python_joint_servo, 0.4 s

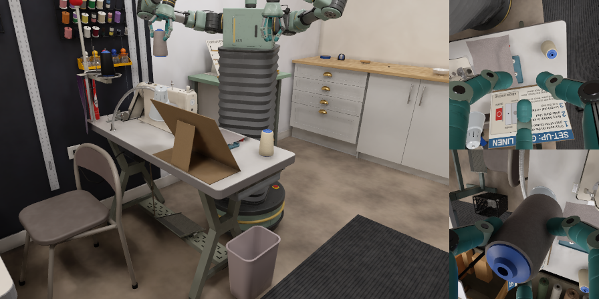R joints 109 61 -80 120 -142 135 63, 459 -343 1265, 35 -18 -92, -49 81 -34, 55, tips 0 -34 146, 29 18 146, -32 19 147. L joints 106 40 -72 118 -117 138 112, 384 172 1270, 0 0 -100, 18 98 0, 30, tips 0 24 146, 20 -11 146, -20 -11 147. Torso joints 493. Base. Camera 1957 400 1384, -89 -25 -39, -27 96 1
right.servo_j([1.905, 1.068, -1.399, 2.103, -2.486, 2.361, 1.095])
right.gripper.move(0.055)
right.move_thumb(0.000, -0.034, 0.146)
right.move_index(0.029, 0.018, 0.146)
right.move_middle(-0.032, 0.019, 0.147)
left.servo_j([1.857, 0.698, -1.265, 2.065, -2.045, 2.402, 1.950])
left.gripper.move(0.030)
left.move_thumb(0.000, 0.024, 0.146)
left.move_index(0.020, -0.011, 0.146)
left.move_middle(-0.020, -0.011, 0.147)
torso.move(0.493)
base.move(0.000, 0.000, 0.000)

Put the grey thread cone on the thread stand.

right.servo_j([2.035, 1.299, -1.497, 1.964, -2.556, 2.408, 0.826])
right.gripper.move(0.040)
right.move_thumb(-0.001, -0.019, 0.142)
right.move_index(0.010, 0.010, 0.139)
right.move_middle(-0.010, 0.005, 0.137)
left.servo_j([1.857, 0.698, -1.267, 2.063, -2.045, 2.401, 1.948])
left.gripper.move(0.031)
left.move_thumb(0.000, 0.023, 0.146)
left.move_index(0.020, -0.011, 0.147)
left.move_middle(-0.021, -0.012, 0.146)
